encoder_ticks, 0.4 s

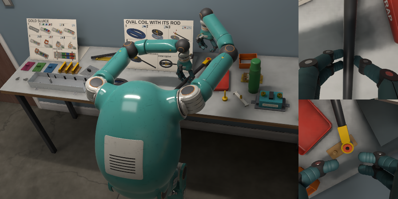R joints 116 53 -61 63 87 -103 -22, 650 -206 104, 0 0 -100, 52 85 0, 30, tips 0 -24 129, 12 23 130, -12 23 130. L joints 122 21 -68 88 -91 98 -19, 430 -122 56, 2 1 -100, -38 -92 -2, 13, tips 0 16 145, 12 -14 146, -12 -13 145. Torso joints 329. Base. Camera -858 -512 1234, 65 32 -69, 30 -94 -16
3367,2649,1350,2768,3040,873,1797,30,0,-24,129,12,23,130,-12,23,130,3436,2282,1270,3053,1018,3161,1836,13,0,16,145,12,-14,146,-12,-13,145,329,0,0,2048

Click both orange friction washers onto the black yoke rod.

3403,2641,1358,2738,3043,835,1786,40,0,-30,130,12,27,130,-12,27,130,3452,2253,1278,3077,1037,3170,1890,0,0,-14,128,12,9,135,-12,8,136,329,0,0,2048
